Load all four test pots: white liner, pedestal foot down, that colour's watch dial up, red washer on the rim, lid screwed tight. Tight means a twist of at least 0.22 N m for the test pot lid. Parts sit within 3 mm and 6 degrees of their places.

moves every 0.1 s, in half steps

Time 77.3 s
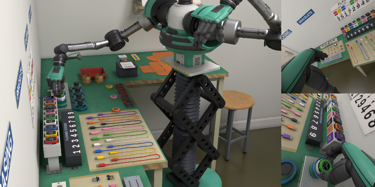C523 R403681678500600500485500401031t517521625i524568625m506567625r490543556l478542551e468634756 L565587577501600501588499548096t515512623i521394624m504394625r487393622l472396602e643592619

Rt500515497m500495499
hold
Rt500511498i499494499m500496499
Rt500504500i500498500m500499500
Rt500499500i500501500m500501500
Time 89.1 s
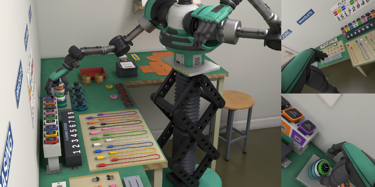C523 R402681678500600500405500468056t515511624i524582625m506582625r490541566l479539560e474642756 L565587577501600501588499548096t515512623i521394624m504394625r487393622l472396602e643592619

hold
hold
R500484500502498500500t500502500i500498500m500498500
R504468504502494500500t500505500r500500499l500500499
R516460522500484500500t500502500l500500499
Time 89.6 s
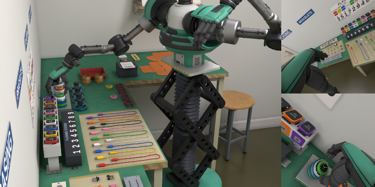C523 R402678679500600500406500467053t515513624i524581625m506581625r490541566l479539560e473641757 L565587577501600501588499548096t515512623i521394624m504394625r487393622l472396602e643592619

R532466545500474500500t500504500i500498500m500498500
R545482571500466500500t500499500i499500500m501500500l500500501
R554500584498462498500i500501500r500500501l500500501
R560512588498460498500i500501500
R560518586500460498500
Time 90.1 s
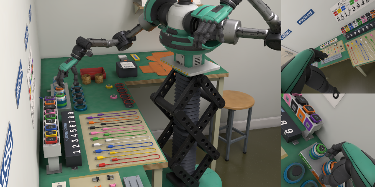C523 R414674695499600500419499441052t515514624i524580625m507580625r490541566l478539560e478640781 L565587577501600501588499548096t515512623i521394624m504394625r487393622l472396602e643592619

R560522586500460498500m499500500
R558524586500460498500
R558526586500460498500
R558528586500460498500e531414593
R558528586500458498500e526398583
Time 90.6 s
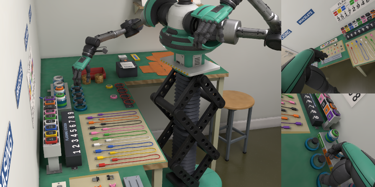C523 R428680715500600500442500418052t515513625i524580625m506580625r490541566l478539560e488626807 L565587577501600501588499548096t515512623i521394624m504394625r487393622l472396602e643592619

R558528586500460498500
R558528584498460500500
R556530580498460500500
R553530578500462500500e484376500 Le498500500
R550530579502462498500e496418498 Le500500500
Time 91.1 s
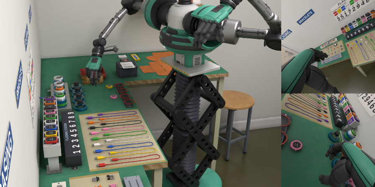C523 R445689737500600500479500402052t515513625i524580625m506580625r490541566l478539560e488593817 L565587577501600501588499548096t515512623i521394624m504394625r487393622l472396602e643592619

R550530585500462500500e510450503
R556532586500462500500e514470505
R549528575500468500500
R542524560500474498500
R525514537500484498500
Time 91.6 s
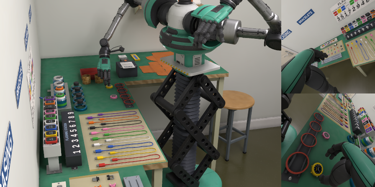C523 R457696757500600500508500400052t515513625i524580625m506580625r490541566l478539560e491585818 L565587577501600501588499548096t515512623i521394624m504394625r487393622l472396602e643592619

hold
hold
hold
R502526500
R504546500
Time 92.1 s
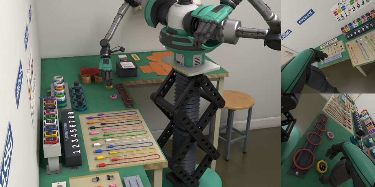C523 R458698759500600500511500401052t515513625i524580625m506580625r490541566l478539560e491586818 L565587577501600501588499548096t515512623i521394624m504394625r487393622l472396602e643591619

R504538500
R500514502502498502500
R500504502
hold
Rt499503500i500497500m500498500
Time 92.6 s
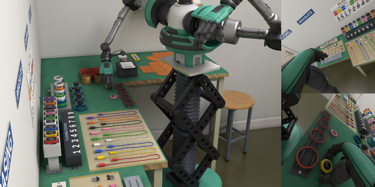C523 R459702759500600500511500401052t515513624i524580625m506580625r490541566l478539560e491590819 L565587577501600501588499548096t515512623i521394624m504394625r487393622l472396602e643591619

R500502502t500505500i500495500m500495500
hold
Rt500505500m500496500
Rt500504500i500495500m500496500
Rt500504500m500496500
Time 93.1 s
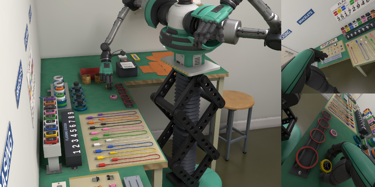C523 R459702758500600500511500401044t515518625i524579625m506574625r490541566l478539560e491590819 L565587577501600501588499548096t515512623i521394624m504394625r487393622l472396602e643591619

Rt500505500i500495500m500496500
Rm500496500
Rt500505500i500495500m500496501
R500502502t500505500i500494500m501499501
R500498502t500500499m501501500
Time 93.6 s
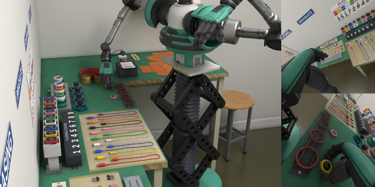C523 R459702759500600500511500401037t515521625i524576626m506570626r490541566l478539560e491590819 L565587577501600501588499548096t515512623i521394624m504394625r487393622l472396602e643591619

R500482502500502500500i499494499
R496458500i499494499
R481436490500506500500i500495500
R464426478500508500500
R443432466500510500500t500499501i500497501
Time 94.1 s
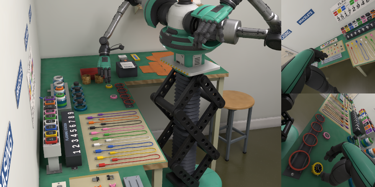C523 R456693758500600500508500400034t515521624i524568625m507571626r490541566l478539560e492582818 L565587577501600501588499548096t515512623i521394624m504394625r487393622l472396602e643591619

R426446459500510500500i500495500
R414460451500510498500i500494500
R413470449498510498500i500494500
R411476447498510500500i500494500
R411480449500510502500i500494500e490644479
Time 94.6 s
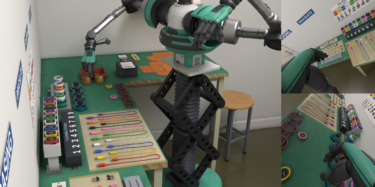C523 R434681745501600500499500400031t515520625i524560626m507571626r490541566l478539560e489597817 L564587577501600501588499548096t515512623i521394624m504394625r487393622l472396602e643591619

R408482451502512502500i500494500
R409486449502512500500i500494500
R407488445500510500500t500505499i500498499m500498499
R407494443500508502500t500510498i499497498m499496499r500500498l501500499
R409496445500510502500t500507500i500497500m500495500r500499500l501500500
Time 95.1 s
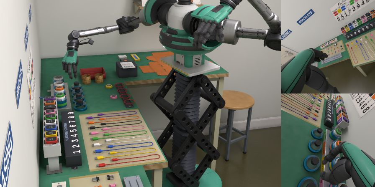C523 R410677732501600500489500401022t515524624i524552625m507569625r490541566l479539560e479625800 L564587577501600501588499548096t515512623i521394624m504394625r487393622l472396602e643592619

R413498447502510502500t500505500
R426504457t500503500m500496500r500500501
R445510468502504504500t500505500m500495500
R469510485m500495500
R488504495t500504500m500495500
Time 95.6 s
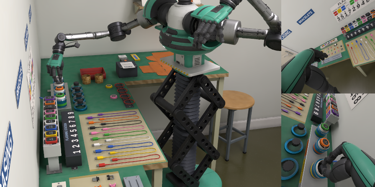C523 R394679722501600501484501401010t515532624i524550626m507562625r490540566l479539560e469628781 L564587577501600501588499548096t515512623i521394624m504394625r487393622l472396602e643592619

Rt500505500m500495500
Rm500495500
Rt499504500m500495500
R502498502t499499500i500508500m500501500
R517492512498498500500t500492500i500512500m500509500
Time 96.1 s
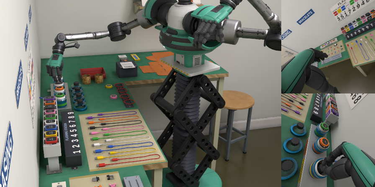C523 R393679722500600501484501401002t515537624i524551626m507556625r490540566l479539560e469628781 L565587577501600501588499548096t515512623i521394624m504394625r487393622l472396602e643592619

R538486524498496500500t500487500i501518501m500515500
R563494538500492500500t500483500i500518500m500517500
R582506548500488500500t500483500i500519499m500516500e546484587
R591518553500486498500i499513499
R591524553500486498500t500494500
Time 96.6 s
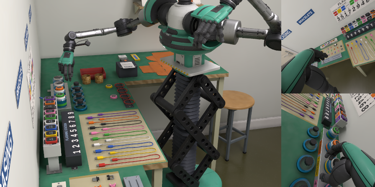C523 R410679732499600500491500400048t515515624i524578625m507579625r490540566l479539560e479625800 L565587577501600501588499548096t515512623i521394624m504394625r487393622l472396602e643592619

R589528553500484498500
R587530553500484498500
R587532553498486498500
R587532555498486500500
R587532553500486500500
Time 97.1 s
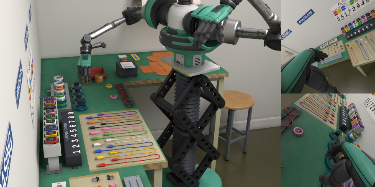C523 R433687745499600500504500400052t515513624i523580625m507580625r490540566l479539560e490609816 L565587577501600501588499548096t515512623i521394624m504394625r487393622l472396602e643592619

R588532549500484498500e484364502
R588534549500484498500e483390490 Le500496502
R583534552500486500500
R572530547500490500500
R555520536500492498500
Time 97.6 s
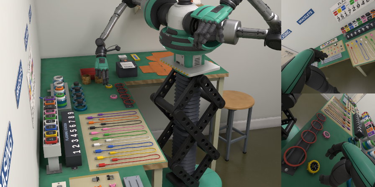C523 R454695757499600500517500401052t515513624i523580625m507580625r490540566l479539560e488584816 L565587577501600501588499548096t515512623i521394624m504394625r487393622l472396602e643591619

R532512519
hold
hold
hold
R500522500
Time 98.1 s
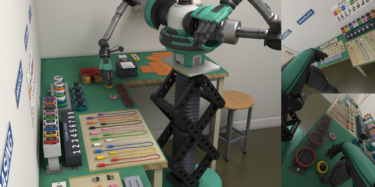C523 R458697759500600500519500402052t515513624i523580625m507580625r490540566l479539560e489583816 L564587577501600501588499548096t515512623i521394624m504394625r487393622l472396602e643591619

R500542502
R500534500
R498512500
hold
hold
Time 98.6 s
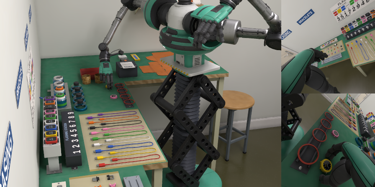C523 R458702760500600500519500402052t515513624i523580625m507580625r490540566l479539560e489590817 L565587577501600501588499548096t515512623i521394624m504394625r487393622l472396602e643591619

Rt500506500i500495500m500495500
hold
Ri500495500m500495500
Rt500504500i500495500m500495500
Rt500504500i500495500m500495500
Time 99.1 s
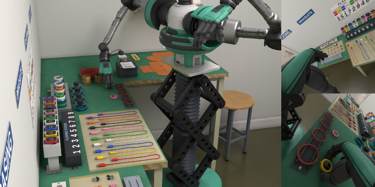C523 R458702760500600500519500402042t515518624i523576625m507575625r490540566l479539560e489590817 L565587577501600501588499548096t515512623i521394624m504394625r487393622l472396602e643591619

Rt500504500i500495500m500495500
Rt500504500i500495500m500495500
Rt500501500i500495500m500498500
Rt500500499i500495500m500501500
Rt500503500i500499500m500499500
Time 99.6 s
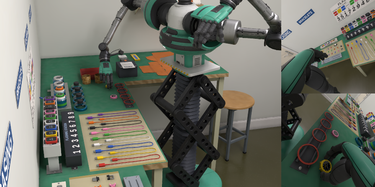C523 R458702759500600500518500402035t515520625i524569626m507570626r490540566l479539560e489589817 L565587577501600501588499548096t515512623i521394624m504394625r487393622l472396602e643591619

Rt501508499i500498499m500496499r500500498l500500499
Rt501513498i499496499m499494498r500500497l500500497
R500490500t501513497i499494498m499494498r500500497
R500468500500502500500t501513497m500494498r500500497l501500497
R490446495500504500500r500500497l501501497
